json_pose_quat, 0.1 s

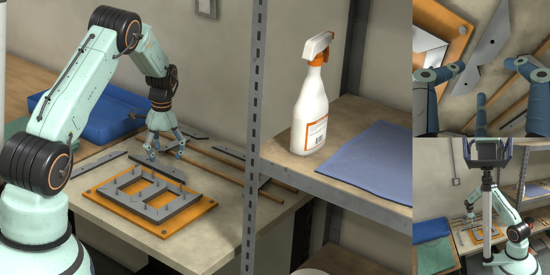R 419 368 50, -2 -1 -100, 92 39 -2, 74, tips 0 -38 146, 42 24 146, -42 25 147. Base. Camera -281 -1295 1059, 40 79 -47, 89 -45 1
{"arm": {"position": [0.419, 0.368, 0.050], "rotation": [0.007, -0.551, -0.834, 0.009], "gripper": 0.074, "thumb": [0.000, -0.038, 0.146], "index": [0.042, 0.024, 0.146], "middle": [-0.042, 0.025, 0.147]}, "base": [0.000, 0.000, 0.000]}

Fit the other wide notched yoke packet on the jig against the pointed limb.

{"arm": {"position": [0.418, 0.368, 0.047], "thumb": [0.000, -0.037, 0.146], "index": [0.042, 0.025, 0.147], "middle": [-0.042, 0.025, 0.146]}}
